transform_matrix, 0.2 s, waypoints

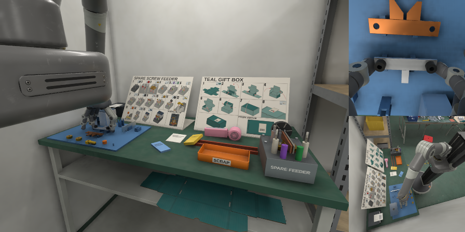R 529 366 836, -1 1 -100, -6 100 1, 91, tips 0 -60 176, 30 95 176, 0 54 178, -30 103 174. Base. Camera -98 -325 1130, 87 40 -27, 42 -91 -1
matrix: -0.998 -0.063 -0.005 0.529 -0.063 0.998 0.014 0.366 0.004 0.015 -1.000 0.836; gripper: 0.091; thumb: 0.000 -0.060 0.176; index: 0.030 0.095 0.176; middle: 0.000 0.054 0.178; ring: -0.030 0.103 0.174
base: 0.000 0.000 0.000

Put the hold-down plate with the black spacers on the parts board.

matrix: -0.998 -0.064 0.000 0.530 -0.064 0.998 0.020 0.365 -0.001 0.020 -1.000 0.831; gripper: 0.076; thumb: 0.000 -0.054 0.176; index: 0.030 0.094 0.176; middle: 0.000 0.044 0.178; ring: -0.030 0.108 0.170
